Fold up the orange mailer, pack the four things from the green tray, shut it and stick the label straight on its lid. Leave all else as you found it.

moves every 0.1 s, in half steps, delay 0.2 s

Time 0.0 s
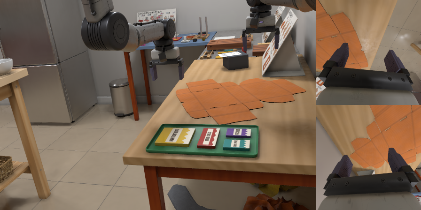C521 R582563528500600500404500529094e600512449 L497582534500600500404500528094e459523462

hold
E490500
E465500
E432500
E406500
E397500
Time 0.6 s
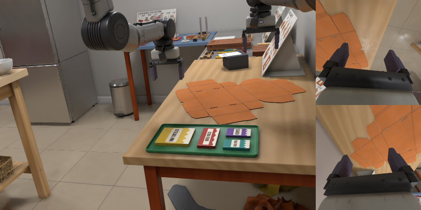C521 R582563528500600500404500529094e600512449 L497582534500600500404500528094e459523462

E409500
E439500
hold
hold
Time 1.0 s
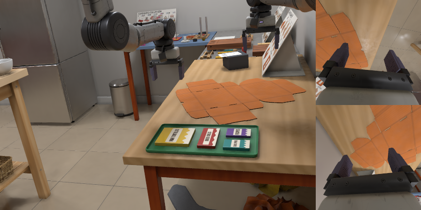C521 R582563528500600500404500529094e600512449 L497582534500600500404500528094e459523462

hold
hold
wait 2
R462510491500508500460 L490502486500504500460
R419520480500514500460 L477502473500506500460
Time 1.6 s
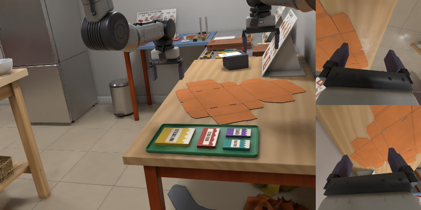C521 R582563528500600500404500529094e600512449 L497582534500600500404500528094e459523462

R386528469500518500460 L464504463500508500460
R383530464500522500460 L465504460500510500500
R389532450500524500460 L467504460500512500500
R398538430500526500460 L465504460500510500460
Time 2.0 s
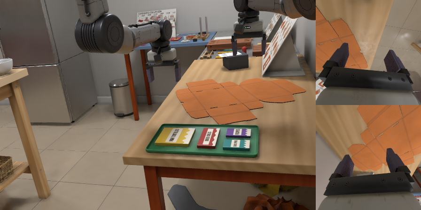C521 R568566525500600500407500537081e592516447 L493582529500600500405500532093e455524458

R416540408500530500460 L467504458500510500460
R435540394500532500460 L467506458500510500460
R453540385500530500460e475518397 L467506458500510500460
R461538382500528500463 L465504460500510500460
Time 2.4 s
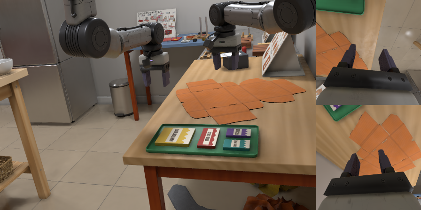C521 R546574511500600500416500555045e578522435 L486583521500600500408500539057e447524450

R469534390500526500500 L470504463500510500461
R476530407500522500500 L474504470500508500500
R486516448500512500500 L485502484
R495504485
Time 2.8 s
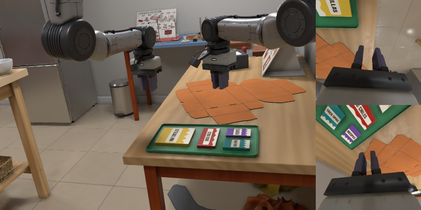C521 R537582486500600500430500571009e572524413 L479584512500600500411500546021e439523442

R501500502
hold
hold
hold
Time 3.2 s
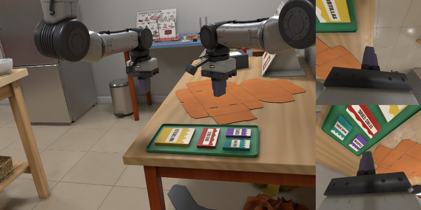C521 R535584479500600500434500575000e571524407 L477584510500600500412500548000e436522440

R501504502 L500504500
R500518500e502518501 L500518500e500518500
R500534500e504536501 L500534500e500536500
R500546500e502546499 L500546500e502546501
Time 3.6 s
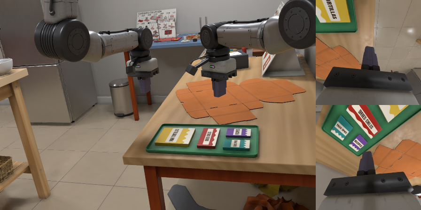C521 R535584479500600500434500575000e571524407 L477584510500600500412500548000e437523440

R500544500e500544500 L500544500e502544501
R500536500e499542498 L500538500e500542500
R500522500e501528498 L500522500e498528501
hold
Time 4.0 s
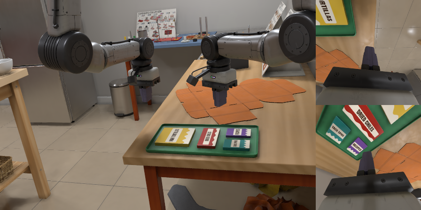C521 R535593479500600500434500575000e571533407 L477593510500600500412500548000e437531440

hold
R500500500
hold
hold
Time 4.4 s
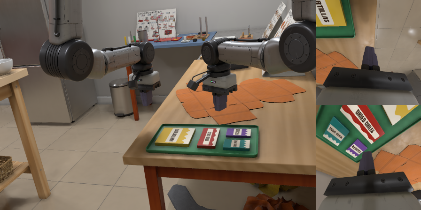C521 R535596479500600500434500575000e571536407 L477596510500600500412500548000e437534440

B502500498
B506500494
B513500488
B520500481
B527500475
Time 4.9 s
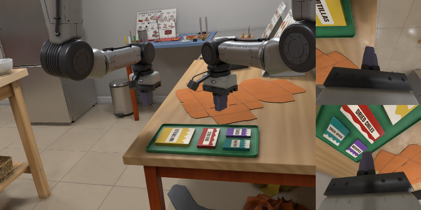C521 R536596480500600500434500575000e572536408 L477596511500600500412500548000e437534441

B534501469
B540503464
B546504459
B551505454
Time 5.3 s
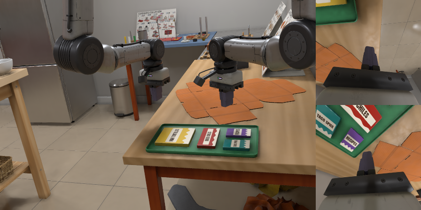C521 R543596488500600500440500580000e574536414 L487596523500600500416500554000e442534457

B556507450
B560510446
B563514444
B566517441
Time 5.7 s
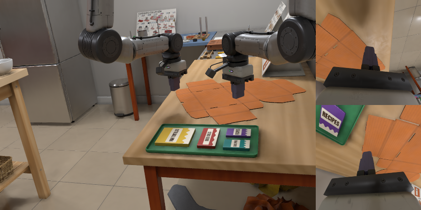C521 R556596504500600500451500587000e577536426 L506596546500600500424500565000e452534487

B568520439
B568524438
B568528438
B566531438
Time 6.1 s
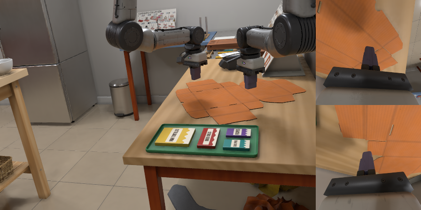C521 R573596524500600500467500594000e579536444 L530596575500600500437500577000e467534525

B564533439
B560534440
L500500497 B556536442
B551537445
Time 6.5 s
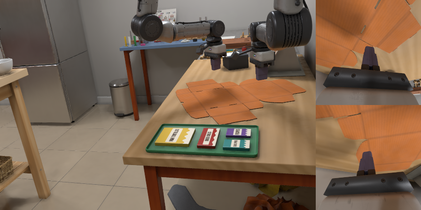C521 R589596545500600500485500599000e580536465 L556596603500600500452500588000e485534566

B546536449
B541534452
B536532457
B531530462
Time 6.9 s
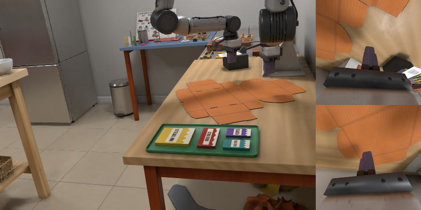C521 R601596562500600500501500600000e579536484 L578596624500600500467500594000e502534599

B525526467
B520522472
B515517478
B511513485
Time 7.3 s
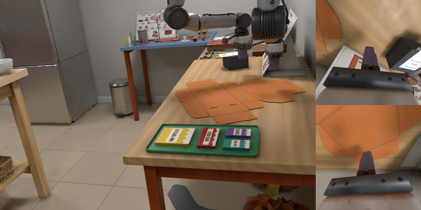C521 R609596573500600500513500599000e578536498 L594596638500600500478500598000e515534622

B506508491
hold
hold
hold
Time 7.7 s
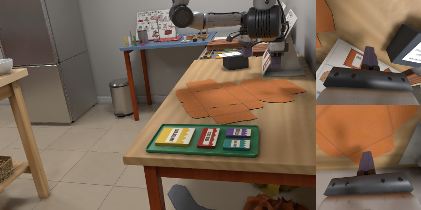C521 R612596577500600500518500598000e578536504 L600596642500600500483500599000e520534631

hold
hold
hold
hold
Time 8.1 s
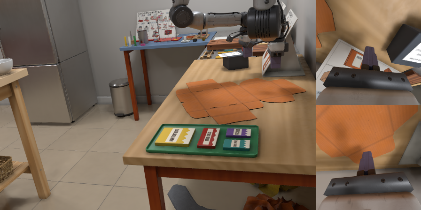C521 R612596577500600500518500598000e578536504 L600596642500600500483500599000e520534630

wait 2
R483508472500496500500 L480508486
R465516441500490500500 L460518469
R448522413500488500500 L442526456500502500500
R446522408500486500500 L439526453
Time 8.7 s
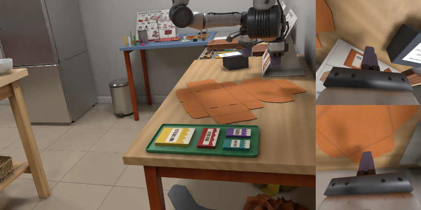C521 R611596576500600500517500599000e577536502 L599596642501600500483500599000e519534630

R448524409500486500500 L438524456500502500500
R446524408500486500500e480468413 L437526454
R444524407500486500500 L438528454500502500500
R447524406500486500500 L439528453
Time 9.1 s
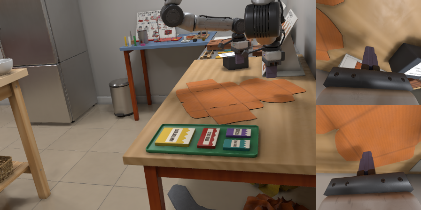C521 R600601557500600500507500600000e570532484 L586602632501600500485500599000e508532625

R446526408500486500500 L438526454499502502500
R446524408500486500500 L438528454499502502500
R448526409500484500500 L448532462500502500500
R451530416500484500500 L462534472
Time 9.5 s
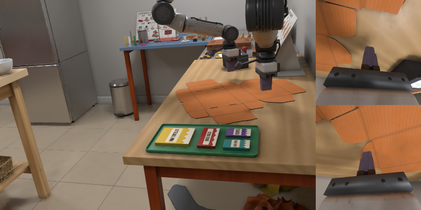C521 R588606537500600500497500600000e566523467 L573607622500600500486500599000e498528619

R465536441e502482473 L480532486
R482540469e504498495 L493528497
R497534490500500500500e501508509 L501522503
R498522499 L503514503
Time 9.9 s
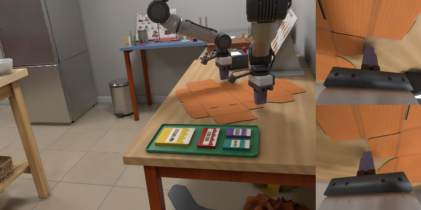C521 R578613519500600500487500599000e564516457 L564615616500600500487500599000e495526616

R500510500 L500506500
L500506500
hold
hold
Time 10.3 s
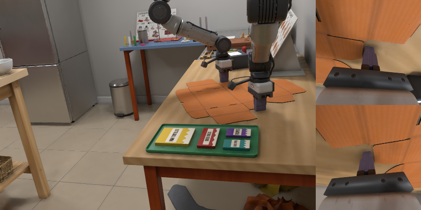C521 R578617518500600500487500599000e565517458 L564617616500600500487500599000e496526616

R499502504 L501502498
R496500509 L500500494
R496500511 L501500486
R497500507 L503498482
L501488486
L503476488
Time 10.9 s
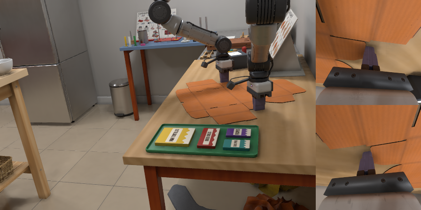C521 R577617520500600500487500599000e564518459 L564617615500600500487500599000e496526615

L501470487
L502470484
L502468479
L503468471
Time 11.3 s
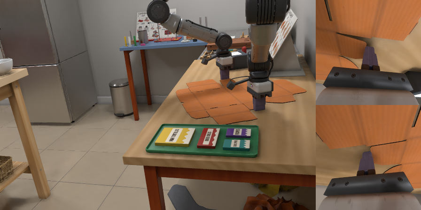C521 R577617519500600499487501599000e564518459 L565612613500600501487499599000e494525614

L505468461
L506472451
L508478436496502499500
L510490425492502499500
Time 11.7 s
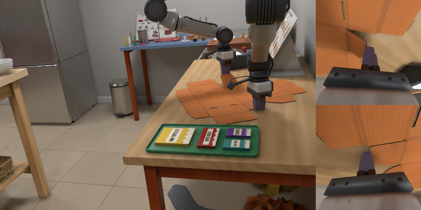C521 R577617519500600499487501599000e564518459 L565605609500600501487499599000e492524611

L507500432492500499500
L507510438492500499500
L506526440490500498500
L508538447490500498500
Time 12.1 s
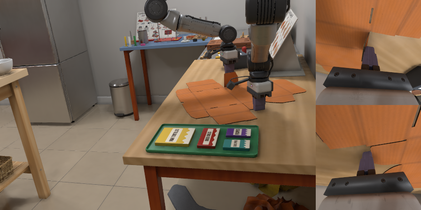C521 R577617520500600500487500599000e564518459 L567603594501600497487503599000e492523603

L506544462492500499500
L503544475494500500500
L501536487
R499500502 L500524494
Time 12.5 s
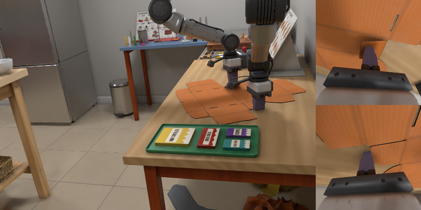C521 R577617520500600500487500599000e564518459 L569611584501600491487510599000e497524599

R498500506
R497500512
R497488512
R497476514
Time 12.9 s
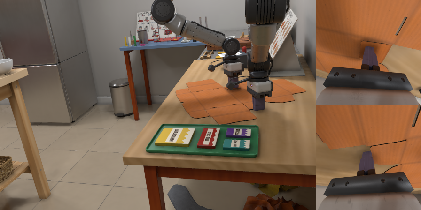C521 R577617520500600499487501599000e564518459 L569615583501599490487510599000e500525599

R497470518
R496468520
R496466526
R495468535
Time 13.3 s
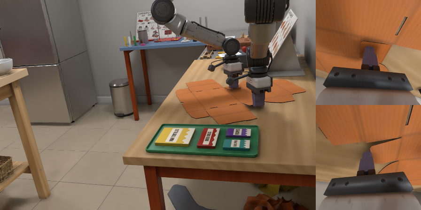C521 R577612521500600498487502599000e563517458 L569615583501599490487510599000e499525599

R493468545
R491470555
R491478567506500500500e495518530
R489490577508500501500
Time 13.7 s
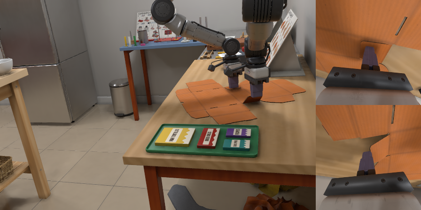C521 R576605525501600498487502599000e562517458 L569615583501599490487510599000e499525599

R492500570508500501500
R492512564510500502500
R493526557510500502500
R494536549510500502500
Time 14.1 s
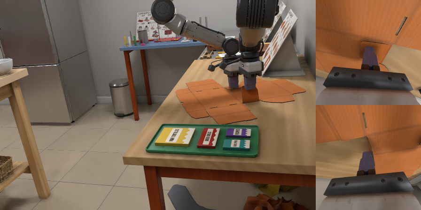C521 R574603541500600503487497599000e560521466 L569615583501599490487511599000e500525599

R495544539508500501500
R499544525506500500500
R499534514
R500522504
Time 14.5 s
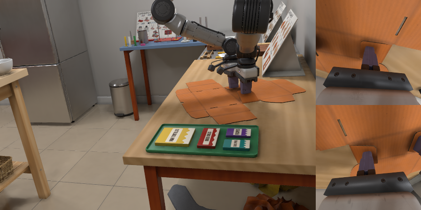C521 R573611550499600509487490599000e559526475 L569615583501599489487511599000e500525599

R500512500
hold
hold
R498474495498500499500e500496485 L495474502502500501500
R488442487496500500500e488486470 L484442507504500500500
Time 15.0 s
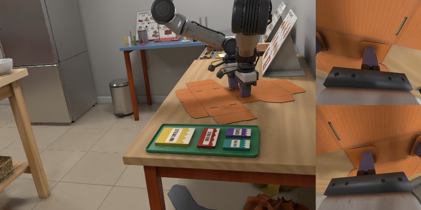C521 R573615552499599511487489599000e559527478 L569615583501599490487511599000e500525599

R456436470494500500500e469472458 L451436515504500500500
R424454453494500500500e454460454 L416452527506500500500
R406476439494500500500e449454454 L395476538506500502500
R407494431494500500500e453454456 L391494541506500502500
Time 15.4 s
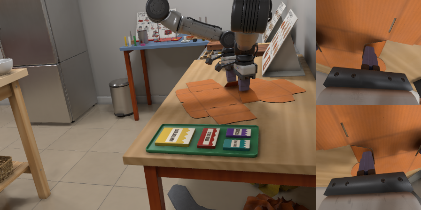C521 R570606549499600508487492599000e556524472 L565606584502600492487509599000e492521599

R413508427494500498500e460458461 L396508545506500500500
R415516426496500499500 L399516550
R416522424496500500500 L400520553504500501500
R418524425 L402524554504500501500
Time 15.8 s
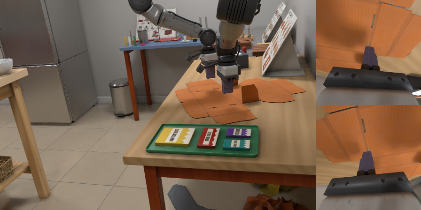C521 R550603535500600504487496599000e547515463 L542603593501600496487504599000e475511605

R420524426496500499500 L401526549504500500500
R423528429496500499500e473476492 L406528547504500500500
R444536450e485494505 L433534534
R472540474e494508515 L466540521
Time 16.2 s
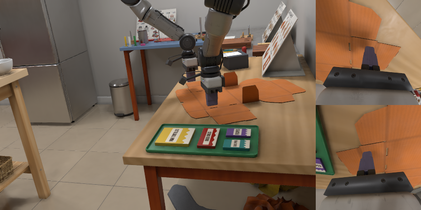C521 R532608519500600501487499599000e539507458 L521608604500600499487501599000e466502614

R493534491 L491534507
R499522497 L497522501
R500510500 L501512498
R502504501
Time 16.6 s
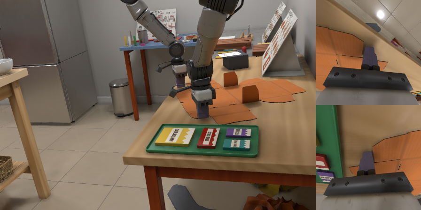C521 R524616512500600501487499599000e537507460 L511616609500600500487500599000e465502617

L500500500
hold
hold
R498500506 L501500498
R496500509500502500500 L500500496
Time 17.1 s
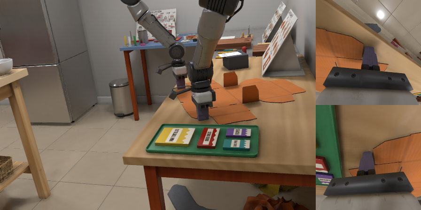C521 R524617511500600500487500599000e537508461 L511617609500600500487500599000e466503617

R496500509 L500500489
R498500506 L502500484
L503490486
R500500504500500500500 L503478488
